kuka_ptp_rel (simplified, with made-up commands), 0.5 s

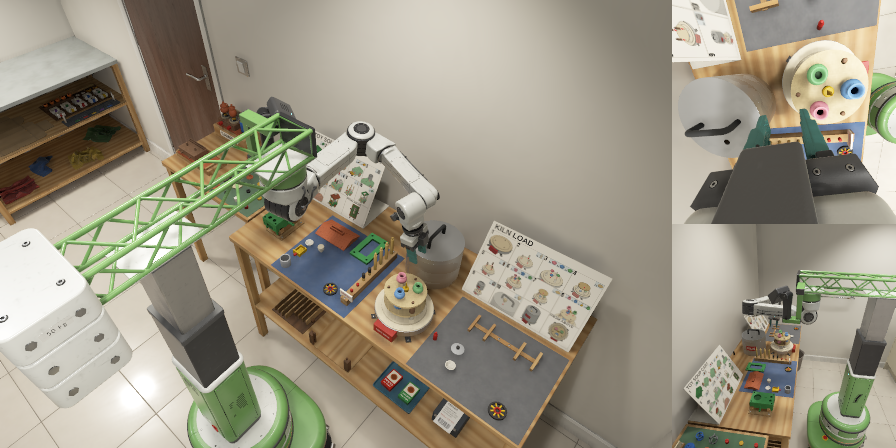R joints -8 94 99 115 -80 -74 -20, 608 -320 1059, 11 -15 -98, -99 -3 -11, 44. Torso joints 525. Base. Camera -358 -868 2305, 51 49 -71, 66 -75 -4

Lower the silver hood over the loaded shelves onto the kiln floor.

PTP_REL {A1 -3.11, A2 -0.27, A3 -0.34, A4 -7.06, A5 -4.99, A6 0.50, A7 31.32}
